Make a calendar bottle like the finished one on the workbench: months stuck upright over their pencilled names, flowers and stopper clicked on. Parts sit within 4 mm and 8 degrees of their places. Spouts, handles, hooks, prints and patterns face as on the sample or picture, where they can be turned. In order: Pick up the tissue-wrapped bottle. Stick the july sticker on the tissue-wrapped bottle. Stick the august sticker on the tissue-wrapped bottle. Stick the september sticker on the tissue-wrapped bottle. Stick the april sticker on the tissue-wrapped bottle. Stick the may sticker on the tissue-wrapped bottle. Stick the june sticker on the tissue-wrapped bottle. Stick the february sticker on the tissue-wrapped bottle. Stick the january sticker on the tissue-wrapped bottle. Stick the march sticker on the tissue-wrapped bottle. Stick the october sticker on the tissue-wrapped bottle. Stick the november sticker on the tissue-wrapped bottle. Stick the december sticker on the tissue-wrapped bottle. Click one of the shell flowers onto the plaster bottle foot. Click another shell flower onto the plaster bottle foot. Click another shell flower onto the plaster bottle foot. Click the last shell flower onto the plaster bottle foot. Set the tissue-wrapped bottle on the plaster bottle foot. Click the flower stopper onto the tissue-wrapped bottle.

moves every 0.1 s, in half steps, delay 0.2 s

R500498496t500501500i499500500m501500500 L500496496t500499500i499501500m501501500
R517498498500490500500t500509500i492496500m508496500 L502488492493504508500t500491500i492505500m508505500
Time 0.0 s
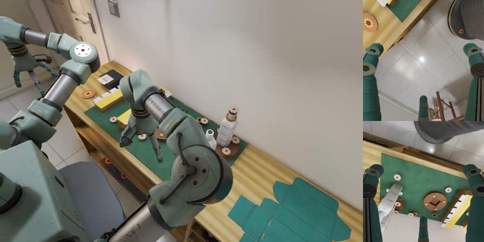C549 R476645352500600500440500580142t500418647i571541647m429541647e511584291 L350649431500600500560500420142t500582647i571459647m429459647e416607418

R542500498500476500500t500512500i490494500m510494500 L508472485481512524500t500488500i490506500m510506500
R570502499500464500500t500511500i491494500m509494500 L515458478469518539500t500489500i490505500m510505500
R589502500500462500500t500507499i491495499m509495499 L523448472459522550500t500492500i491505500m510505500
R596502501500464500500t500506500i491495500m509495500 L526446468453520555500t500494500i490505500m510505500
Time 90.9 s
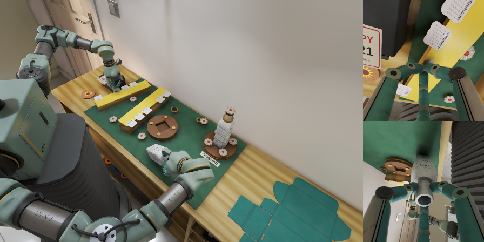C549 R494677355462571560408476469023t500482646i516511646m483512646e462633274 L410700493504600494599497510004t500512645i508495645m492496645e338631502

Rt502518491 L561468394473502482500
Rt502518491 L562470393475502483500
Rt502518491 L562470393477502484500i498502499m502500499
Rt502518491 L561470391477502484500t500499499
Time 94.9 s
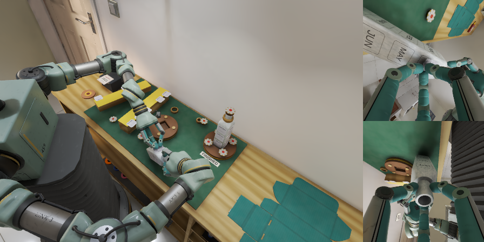C549 R495677355462571560408476469023t500482646i516511646m483512646e462633274 L482683375542567439590461519003t500511646i508496646m492496645e427645474

Rt502518491i477486485 L501502496
Rt502518491 L499502497503500502500
Rt502518491 Lt500499500
Rt502518491
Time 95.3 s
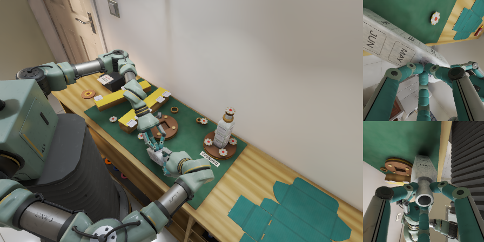C549 R495677354462571560408476469023t500482646i517511646m483511646e462633274 L482684374540571442591463518002t500511645i507496645m492496645e429643472

Rt502518491 L498498499
Rt502518491 L496496502
Rt502518491 L494492506
Rt502518491i476486485 L492494509
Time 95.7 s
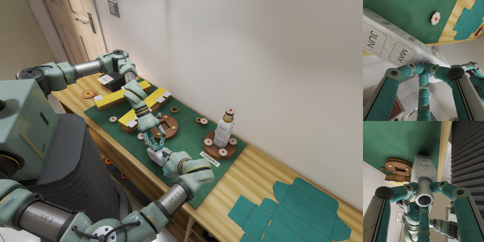C549 R495677354462571560408476469023t500482646i517511646m483511646e462633274 L482684374540571442591463517003t500511646i507496645m492496645e429643472

Rt502518491i476485484 L491498511
Rt502518491 Li496502498
Rt502518491
Rt502518491 L495496504m502499500
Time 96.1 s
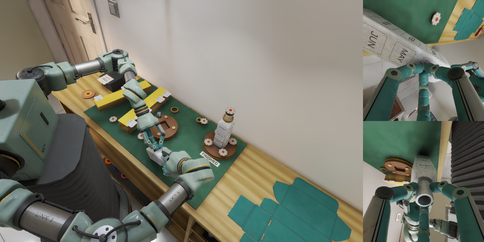C549 R494677355462570560408476469023t500482646i516511646m483512646e462633274 L482684375540571442591463517003t500511646i508495646m492496645e428643473

Rt502518491
Rt502518491
Rt502518491 Li497502498
Rt502518491 L499498497503504495500t500499500i499501500m501500500
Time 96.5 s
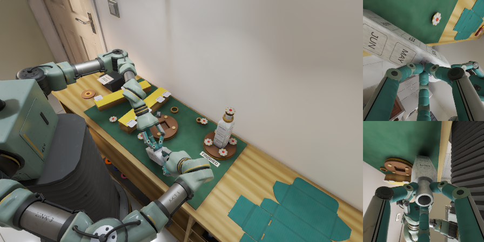C549 R494677355462570560408476469023t500482646i517511646m483512646e462633274 L481684375540571442591463517003t500511646i507495646m492496646e428643473

Rt502518491 L503502495506510492500t500501500i501500500m499500500
Rt502518491i476486485 L500508500t500502500i502499500m498499500
Rt502518491m526487484 L494516508t500504500i503498500m497498500
Rt502518491 L487522516501502498500t500505500i504498500m496496500
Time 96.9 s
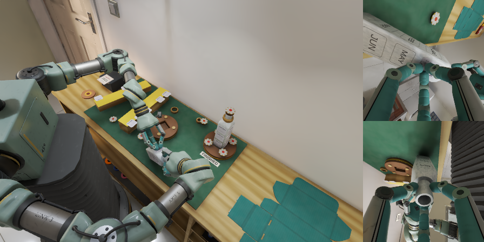C549 R494677355462571560408476469023t500482646i517511646m483511646e462633274 L482685375540571442591460513005t500512646i508495646m490497646e428643473

Rt502518491i476485484 L484524523t500511500i512493500m491492500
Rt502518490 L480520530498500499500t500512501m490490501
Rt502518491 L480502530493500496500t500510501i508496501m493494501
Rt502518491i476486485 L475486534488500492500t500502501i503499501m498499501
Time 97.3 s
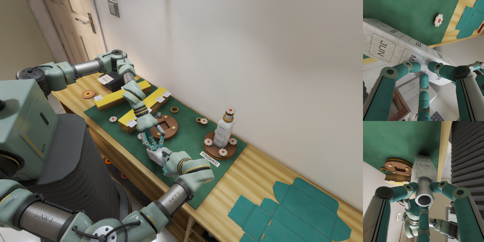C549 R495677355462571560408476469023t500482646i516511646m483511646e462633274 L480689378540571442590459512026t500522646i517490646m482490646e425646476

Rt502518491i477486485 L474478535488504489500t500498500
Rt502518491 L478478533506518487500m501501500
Rt502518491i476486485 L482484531530536484500
Rt502518491 L486490532548552482500t500499500
